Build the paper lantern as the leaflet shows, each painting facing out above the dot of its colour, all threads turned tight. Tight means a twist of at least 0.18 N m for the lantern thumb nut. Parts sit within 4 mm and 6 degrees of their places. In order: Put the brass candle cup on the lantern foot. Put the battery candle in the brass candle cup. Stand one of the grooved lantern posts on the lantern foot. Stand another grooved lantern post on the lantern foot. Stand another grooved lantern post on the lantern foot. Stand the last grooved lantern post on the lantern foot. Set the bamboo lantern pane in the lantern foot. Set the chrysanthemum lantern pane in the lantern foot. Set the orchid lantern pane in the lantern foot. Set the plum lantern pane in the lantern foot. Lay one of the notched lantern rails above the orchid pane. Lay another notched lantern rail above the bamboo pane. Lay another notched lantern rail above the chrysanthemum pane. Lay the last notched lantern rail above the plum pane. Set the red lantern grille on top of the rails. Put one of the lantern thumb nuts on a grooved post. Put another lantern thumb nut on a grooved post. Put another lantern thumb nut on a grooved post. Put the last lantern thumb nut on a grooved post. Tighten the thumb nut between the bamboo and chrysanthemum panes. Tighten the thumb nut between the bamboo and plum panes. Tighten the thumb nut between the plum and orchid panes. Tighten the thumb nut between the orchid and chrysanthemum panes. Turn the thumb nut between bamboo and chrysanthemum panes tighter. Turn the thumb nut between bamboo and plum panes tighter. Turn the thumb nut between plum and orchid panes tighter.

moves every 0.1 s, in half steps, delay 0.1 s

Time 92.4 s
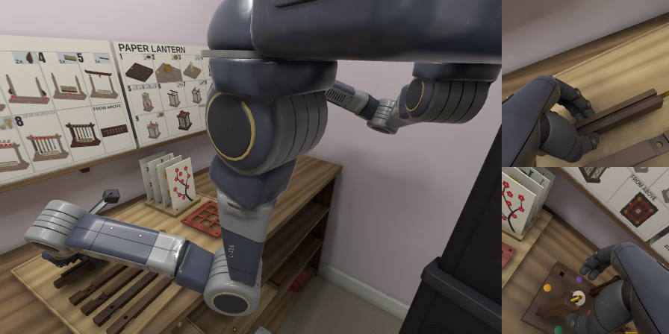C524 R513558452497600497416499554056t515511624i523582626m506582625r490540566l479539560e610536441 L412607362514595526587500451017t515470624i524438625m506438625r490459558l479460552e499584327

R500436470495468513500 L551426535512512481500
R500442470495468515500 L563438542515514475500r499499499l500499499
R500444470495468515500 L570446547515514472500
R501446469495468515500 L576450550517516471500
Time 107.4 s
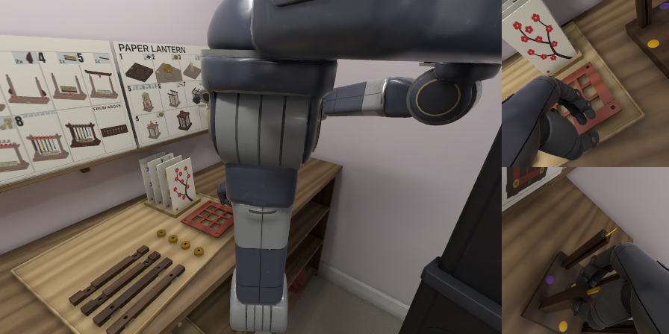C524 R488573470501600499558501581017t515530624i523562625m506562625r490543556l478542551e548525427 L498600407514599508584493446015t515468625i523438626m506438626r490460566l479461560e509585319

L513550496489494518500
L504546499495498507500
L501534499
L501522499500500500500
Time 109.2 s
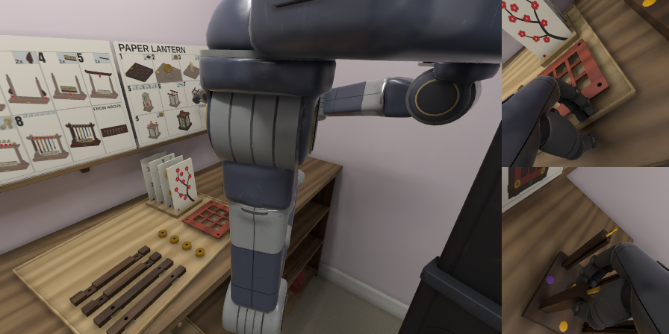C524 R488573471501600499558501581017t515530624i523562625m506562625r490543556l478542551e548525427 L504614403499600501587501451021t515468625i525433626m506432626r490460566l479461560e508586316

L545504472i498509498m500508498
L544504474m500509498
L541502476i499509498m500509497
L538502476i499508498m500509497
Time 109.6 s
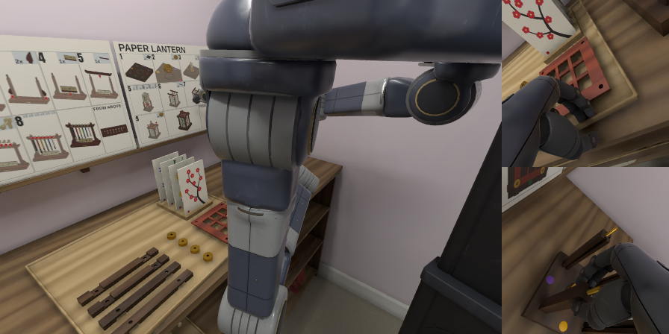C524 R488573470501600499558501581017t515530624i523562625m506562625r490543556l478542551e548525427 L512614398499600501587502451018t515468625i524436626m506434626r490460566l479461560e507586314

L533502480m500509497
L525502486
L520502490
L517500492
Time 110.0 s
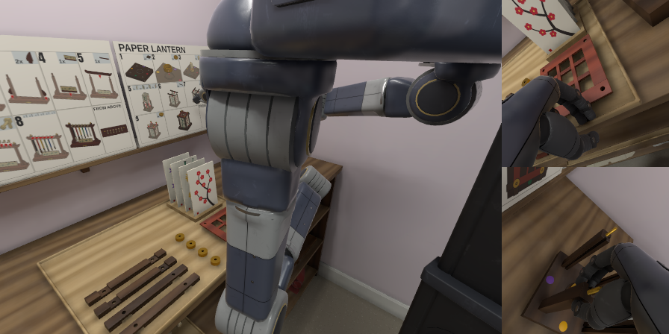C524 R488573470501600499558501581017t515530624i523562625m506562625r490543556l478542551e548525427 L517615395499600501587501451015t515468625i523440625m506438625r490460566l479461560e507586313

Li500503499
L507496499
L506484497i500502499m500506498
L504474499
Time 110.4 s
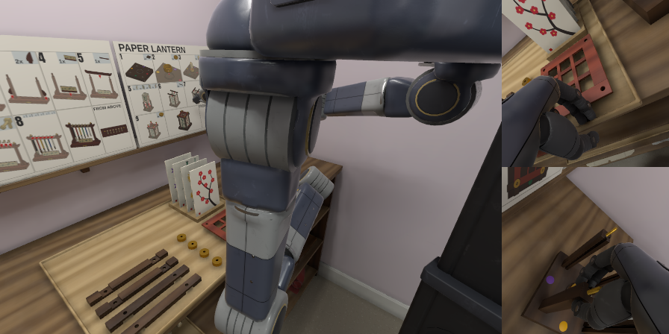C524 R488573470501600499558501581017t515530624i523562625m506562625r490543556l478542551e548525427 L518614394499600501587501451014t515468625i524440625m506438625r490460566l479461560e507586313

L504480499i500499500
Li500497501m500499501
Li500497501m500495502
Li500498501
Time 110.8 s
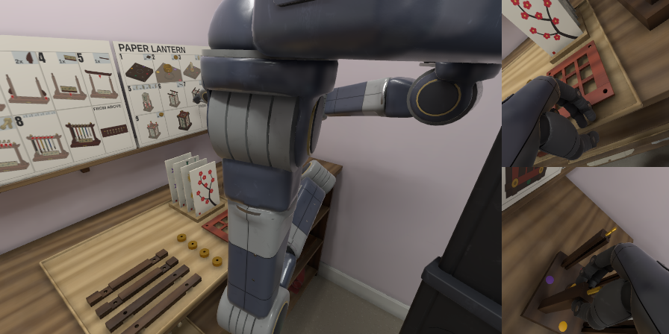C524 R489573470501600499558501581017t515530624i523562625m506562625r490543556l478542551e548525427 L519611394500600501587501450012t515468625i523440624m506443624r490460566l479461560e507586315

Rt502512497i499495499m500493497 L499496499t500504500i500496501m500494501
Rt501504499i500498500m500498499 L496476496t500510500i500490500m500490500
Rt500499500i500501500m500501500 L486456488500498500500t500509500m500491500
Rt500498500i500502500m500502500 L462458467500496500500
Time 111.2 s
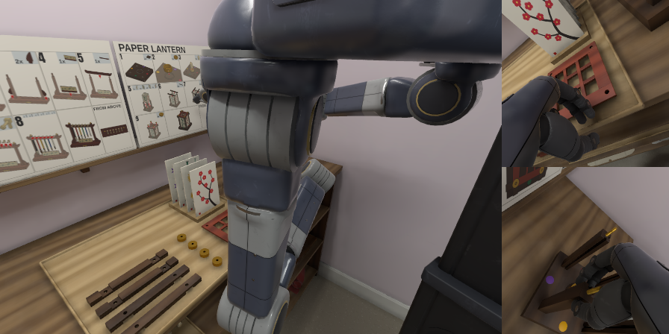C524 R489573470501600499558501581018t515529624i523562625m506562625r490543556l478542551e548525427 L518609394500600501587500450023t515472625i523434626m506435625r490460566l479461560e508586315

R501494499t500497500i500503500m500503500 L437470446500494500500
R500474497t500496500i500504500m500504500 L424482434500492500500
R503452497500498500500t500495500i500506500m500507500r500498504l500498504e500472508 L422490433500492500500
R513440496501492499500i500505500r500499503l500499503 L424496434499494501500e478484420
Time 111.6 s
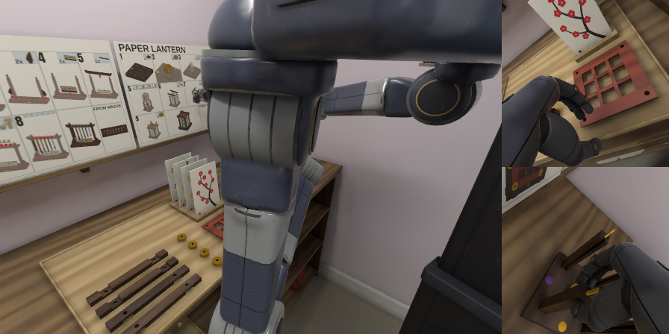C524 R488571471501600498558501581025t515526624i523566625m506565625r490543556l478542551e548524427 L506602384500600501589500454034t515478625i523429625m506429625r490460566l479461560e504585305

R524440497501484499500r500498506l501498506 L424500434499494501500
R534466496500476500500i500502500l501500503 L428502439501492501500
R540498496500470500500l500500503 L432506443501492501500
R544516495500468500500r500500502l500500502 L447506454
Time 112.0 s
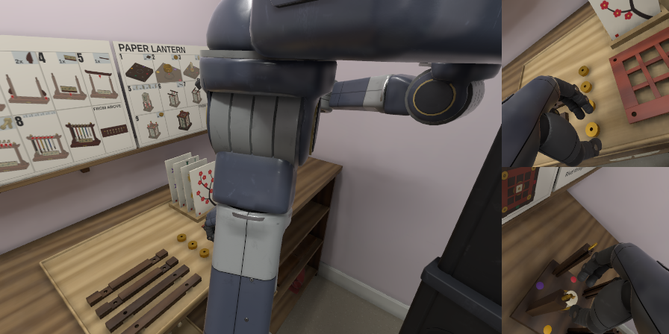C524 R494560470501600500546500589034t515522624i523571625m506571625r490540562l479540556e559523436 L487602368500600501591500459034t515478625i523429625m506429625r490460566l479461560e501578282

R544520495501468501500r500500502 L462504467499496501500
R541522495501468501500r500500502 L481500482
R537522496500470500500r500500502l500500501e566520518
R530516497500478500500r500500502 L501500499
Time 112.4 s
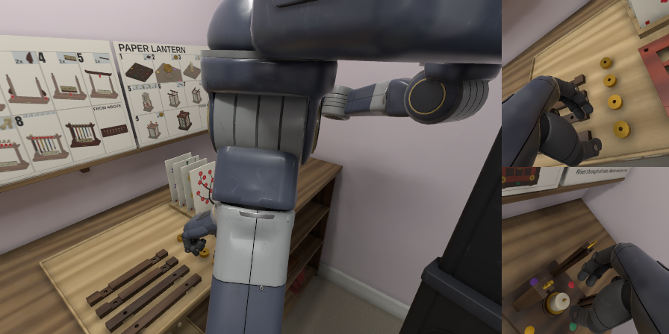C524 R502564469501600501525499597034t515522624i523571625m506571625r490540564l478540558e572528440 L480603363500600500592500462034t515478625i523429625m506429625r490460566l479461560e501575277

R521510497500484500500
R513504496l501499501
R506500497500498500500
R501500499
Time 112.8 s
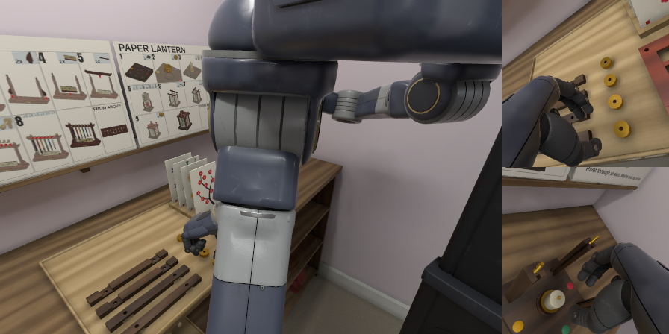C524 R506567469501600501513499599034t515522624i523571625m506571625r490540566l479539560e580530442 L480603362500600500592500462034t515478625i523429625m506429625r490460566l479461560e501575277

hold
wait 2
R501496499 L501496499
R501490499e500490500 L501490499e494492500
R501480499e500480500 L500482497e494480500
